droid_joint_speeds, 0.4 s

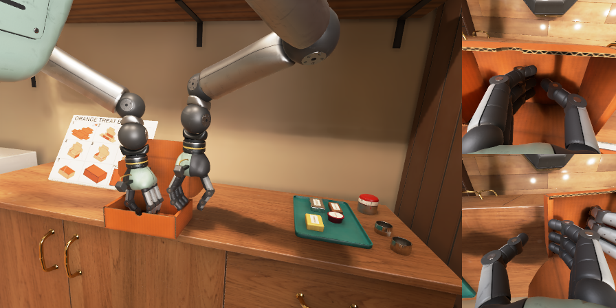R joints 79 32 -104 99 -69 -12 65, 477 -136 79, 1 4 -100, -1 100 4, 34, tips 0 -27 145, 23 24 145, 0 24 145, -23 23 145. L joints 79 11 -116 85 -55 -7 70, 475 7 22, 0 -11 -99, 5 99 -11, 6, tips 0 12 145, 23 -13 147, 0 -12 147, -23 -12 147. Torso joints 833. Base. Camera -112 -347 354, 96 17 -21, 19 -98 6

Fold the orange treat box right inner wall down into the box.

[0.10, 0.09, 0.07, 0.17, -0.12, 0.06, 0.08, 0.65, 0.000, 0.000, 0.000, 0.000, 0.004, 0.001, 0.000, 0.007, 0.001, 0.000, 0.003, 0.001, 0.00, 0.01, 0.00, 0.02, 0.00, -0.01, 0.01, 0.85, 0.000, 0.000, 0.000, 0.000, 0.000, 0.000, 0.000, 0.000, 0.000, 0.000, 0.000, 0.000, 0.000, 0.000, 0.000, 0.000]
